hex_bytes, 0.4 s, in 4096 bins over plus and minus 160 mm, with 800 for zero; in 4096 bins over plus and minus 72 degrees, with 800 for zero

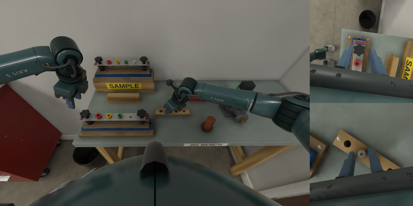R 74 524 413, -24 94 24, 70 0 71, 30. L -302 362 328, -35 94 3, 8 0 100, 38. Base. Head 0 49. Camera 556, 0 75 66, 100 0 0

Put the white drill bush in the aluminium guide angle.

801800805800800800FFF800800800800800800A69800800800800800
